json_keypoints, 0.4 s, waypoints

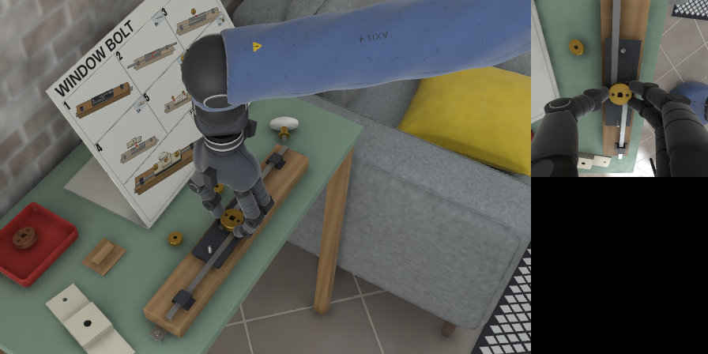R 652 -725 62, -3 1 -100, -94 35 3, 30, tips 0 -28 176, 15 24 178, -15 25 178. Base. Camera 466 -67 992, 12 -62 -77, -98 -19 0
{"arm": {"points": [655.9, -727.1, 182.1, 675.8, -734.2, 61.3, 628.9, -716.6, 63.0], "thumb": [0.0, -28.1, 176.3], "index": [15.2, 24.4, 177.7], "middle": [-15.2, 24.7, 177.9]}, "base": [0.0, 0.0, 0.000]}

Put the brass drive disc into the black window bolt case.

{"arm": {"points": [656.4, -727.0, 182.2, 679.8, -735.4, 61.4, 626.3, -715.3, 63.2], "thumb": [0.0, -32.0, 176.5], "index": [15.2, 28.7, 178.0], "middle": [-15.2, 28.8, 178.1]}, "base": [-0.1, 0.0, -0.001]}
